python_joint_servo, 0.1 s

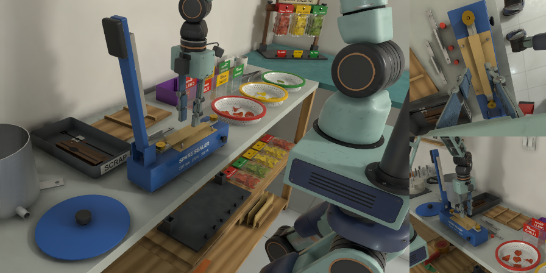R joints 13 21 25 124 -14 38 -66, 415 61 906, 0 0 -100, -100 4 0, 34. Torso joints 344. Base. Camera -65 735 1307, 47 -74 -49, -82 -57 7
arm.servo_j([0.223, 0.372, 0.432, 2.159, -0.250, 0.655, -1.147])
arm.gripper.move(0.034)
torso.move(0.344)
base.move(0.000, 0.000, 0.000)

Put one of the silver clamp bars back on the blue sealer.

arm.servo_j([0.282, 0.407, 0.422, 2.066, -0.246, 0.716, -1.232])
arm.gripper.move(0.026)
